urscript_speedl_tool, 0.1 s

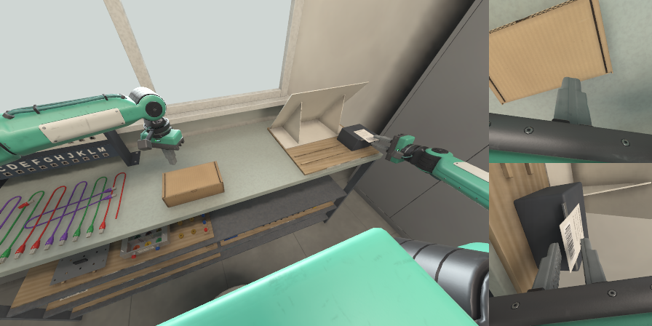R 606 461 602, -31 27 91, -9 -96 25, 24. L -255 404 414, 0 100 0, -99 0 17, 0. Base. Head -20 45. Camera 1355, 0 71 70, 100 0 0

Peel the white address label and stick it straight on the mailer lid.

speedl(in_tool([0.003, 0.005, 0.018, -0.04, 0.02, 0.03]), a=5) # right
rq_move(215) # right
speedl(in_tool([0.000, 0.000, 0.000, 0.00, 0.00, 0.00]), a=5) # left
rq_move(251) # left
set_base([0.000, 0.000, 0.00])
set_head([0.00, 0.00])
